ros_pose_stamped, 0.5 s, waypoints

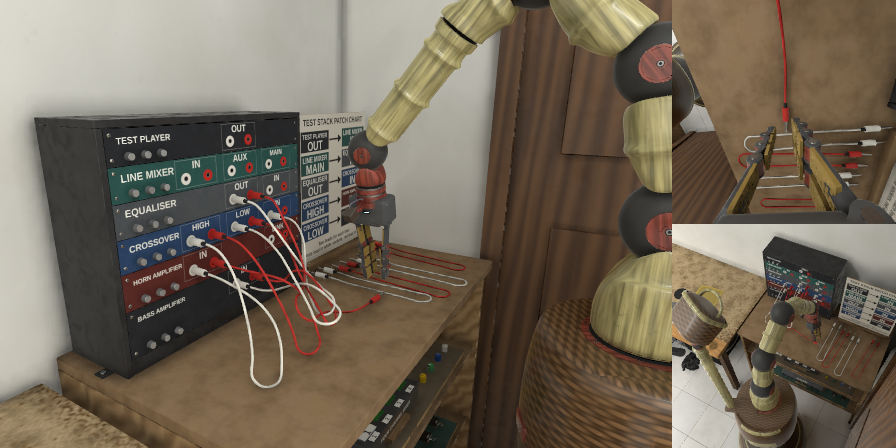R 483 -258 86, -8 -17 -98, 91 -42 0, 25. Base. Camera 396 724 461, 18 -95 -27, -98 -18 0
pose: {position: {x: 0.4829, y: -0.2584, z: 0.0855}, orientation: {x: 0.839, y: 0.536, z: -0.080, w: 0.050}}
gripper: {position: 0.0254}
base: {forward: 0.0000, left: 0.0000, turn_left: 0.000}

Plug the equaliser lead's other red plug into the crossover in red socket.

pose: {position: {x: 0.4913, y: -0.2471, z: 0.0228}, orientation: {x: 0.839, y: 0.536, z: -0.081, w: 0.054}}
base: {forward: 0.0002, left: -0.0001, turn_left: 0.000}
